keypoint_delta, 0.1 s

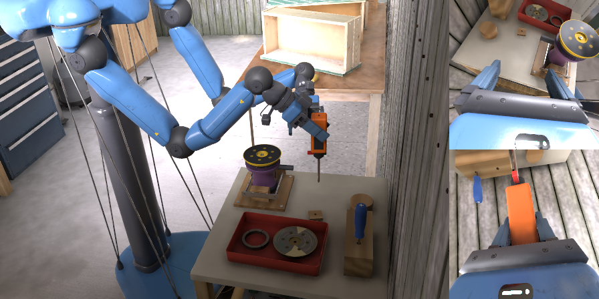R 199 603 1051, 72 68 -14, 19 -1 98, 46. L 194 759 1333, -10 64 -76, -99 0 13, 94. Base. Camera 1720, -6 51 86, 99 11 0

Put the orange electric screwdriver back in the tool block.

R533508466501499505500499485 L499500500501499500501499500 B500500500
